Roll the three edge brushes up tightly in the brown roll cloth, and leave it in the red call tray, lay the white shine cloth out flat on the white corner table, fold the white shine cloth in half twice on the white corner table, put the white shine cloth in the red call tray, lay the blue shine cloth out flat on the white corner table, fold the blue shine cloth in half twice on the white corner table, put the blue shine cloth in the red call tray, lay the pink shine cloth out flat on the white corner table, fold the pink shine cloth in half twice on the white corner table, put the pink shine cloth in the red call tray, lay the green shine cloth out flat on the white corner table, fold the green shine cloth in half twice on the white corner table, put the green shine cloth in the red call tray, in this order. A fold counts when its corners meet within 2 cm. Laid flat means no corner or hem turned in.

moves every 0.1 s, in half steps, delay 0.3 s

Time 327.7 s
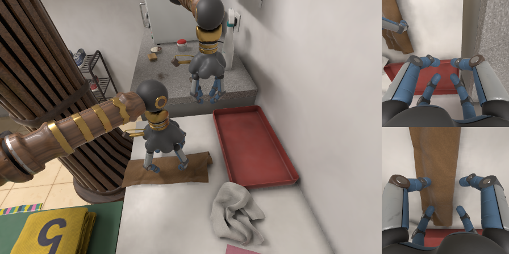C547 R475636336500600499563500578100t500440679i559500679m500559679r441500679e393552274 L512605388498600498432501573044t500532679i531500678m500469679r468500679e484537490

L489494519502528498500
L489494519502526500500
L489496517502526500500
L489496517500524500500
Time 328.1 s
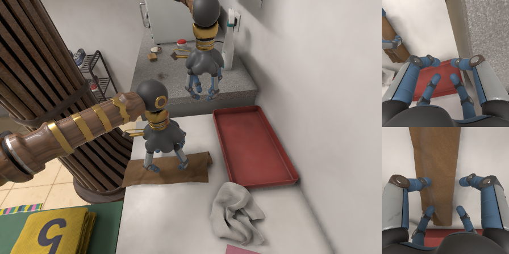C547 R475636336500600499563500578100t500440679i559500679m500559679r441500679e393552274 L510604392499600498450501587044t500532679i531500678m500469679r468500679e484534494

L491496517500522500500
L493496517502522500500
L491494513502520500500
L493494511500518500500
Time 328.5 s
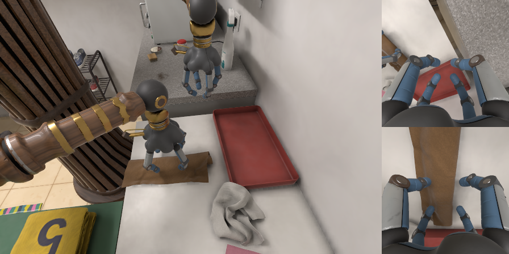C547 R475636336500600499563500578100t500440679i559500679m500559679r441500679e393552274 L508604396499600499468501595044t500532679i531500678m500469679r468500679e484533498

L493496511500516498500e503488508
L493496511500514498500
L495496510500512500500
L497498508500510500500
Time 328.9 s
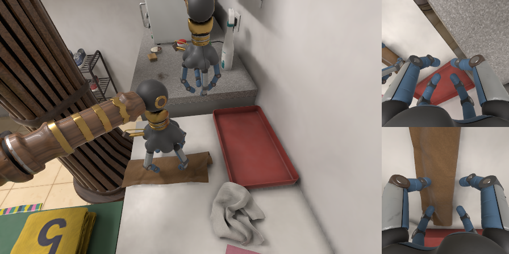C547 R475636336500600499563500578100t500440679i559500679m500559679r441500679e393552274 L507603398500600500482500598044t500532679i531500678m500469679r468500679e484531500

L496498506502508500500
L496498502
hold
hold
